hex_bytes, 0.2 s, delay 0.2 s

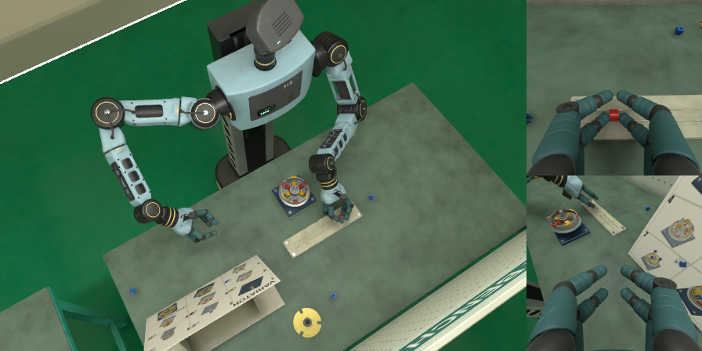R -195 1324 381, 76 64 -5, -7 0 -100, 17, tips 19 -17 131, 19 16 131, -19 17 131, -19 -17 131. L 252 1425 451, 36 71 -61, -87 1 -50, 4, tips 18 10 130, 19 -9 129, -19 -14 131, -19 14 131. Base. Camera 1463, -2 92 39, 100 2 0

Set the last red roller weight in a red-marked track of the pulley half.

800800800800800800D8E80080080080080080080080080080080080080590865973673D8C8E9F800800800800800800800800800800800800800800800
